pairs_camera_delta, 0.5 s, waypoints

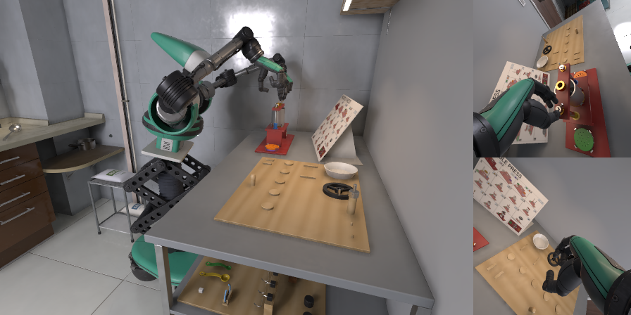R 137 -241 996, 5 94 34, 100 -4 -6, 17, tips 17 24 106, 17 70 108, 6 43 74, -10 40 66, -21 39 59. L 245 -330 1462, 0 93 36, -20 -35 92, 12, tips 16 -33 124, 24 -61 125, 6 -59 124, -10 -41 57, -22 -41 52. Base. Camera 447, 0 -94 -35

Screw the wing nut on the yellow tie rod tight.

R: position x=+0 y=+0 z=+0 grip=+1 index index_x=+0 index_y=-1 index_z=+0 middle middle_x=+0 middle_y=+0 middle_z=+0 little little_x=+0 little_y=+0 little_z=+0 | L: position x=+0 y=-6 z=-3 rotation rx=-0.3 ry=-56.8 rz=-21.4 grip=+15 thumb thumb_x=-1 thumb_y=+7 thumb_z=+0 index index_x=+0 index_y=-6 index_z=+0 middle middle_x=+0 middle_y=-8 middle_z=+1 ring ring_x=+0 ring_y=+1 ring_z=+7 little little_x=+1 little_y=+1 little_z=+4 | base forward=+0 left=+0 turn_left=+0.0
